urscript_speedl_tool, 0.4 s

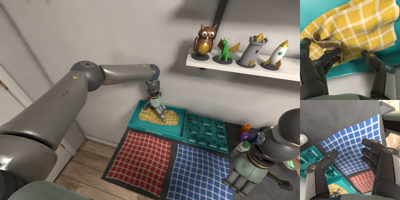R 312 532 150, -1 100 -2, -64 -2 -77, 54, tips 0 -37 145, 23 35 147, 0 35 147, -23 35 147. L 38 628 555, 11 99 9, -70 2 71, 49, tips 0 36 143, 23 -89 138, 0 -30 145, -23 -33 147. Base. Camera 650, 0 69 72, 100 0 0

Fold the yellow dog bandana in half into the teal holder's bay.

speedl(in_tool([0.000, 0.000, 0.000, 0.00, 0.00, 0.00]), a=5) # right
rq_move(144) # right
set_thumb([0.000, 0.000, 0.000]) # right
set_index([0.000, 0.000, 0.000]) # right
set_middle([0.000, 0.000, 0.000]) # right
set_ring([0.000, 0.000, 0.000]) # right
speedl(in_tool([0.000, -0.001, 0.001, 0.03, -0.01, -0.01]), a=5) # left
rq_move(165) # left
set_thumb([0.000, -0.016, 0.003]) # left
set_index([0.000, 0.000, 0.000]) # left
set_middle([0.000, 0.000, 0.000]) # left
set_ring([0.000, 0.000, 0.000]) # left
set_base([0.000, 0.000, 0.000])
